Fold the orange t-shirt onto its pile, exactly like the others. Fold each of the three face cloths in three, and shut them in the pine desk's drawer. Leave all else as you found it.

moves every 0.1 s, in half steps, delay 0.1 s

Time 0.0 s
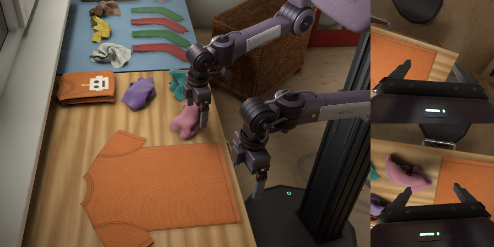C541 R516714510500600500534500406110e594647555 L547702430500600500534500406110e636647448

R501498501 L501498501
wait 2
Re493500507
hold
Re486500505
R503500500
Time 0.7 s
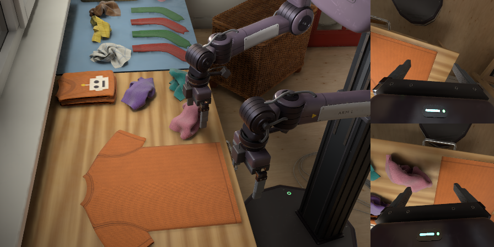C541 R516714510500600500534500406110e593647556 L547702430500600500534500406110e636647448

Re483500502
Re477500502
Re474500502
Re474498502
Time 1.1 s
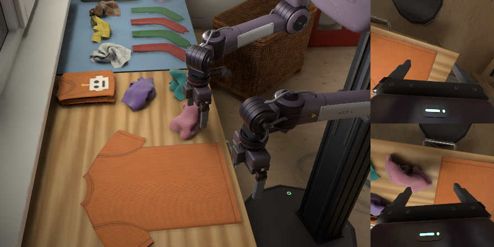C541 R517714510500600500534500406110e590647557 L547702430500600500534500406110e636647448

Re472498502
Re470498503 L503500500
Re466496505
R493490507500502500500
